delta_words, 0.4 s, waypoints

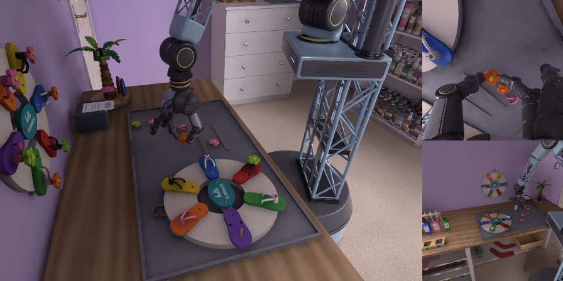R -92 517 772, 0 100 0, -87 0 50, 30, tips 0 -29 175, 30 105 172, 0 25 178, -30 106 171. Camera 579, 0 57 82, 100 -1 0

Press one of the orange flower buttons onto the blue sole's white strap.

R right 54 up 36 near 62 cw 5 close 15t500512496i500491504m500483494r500496502
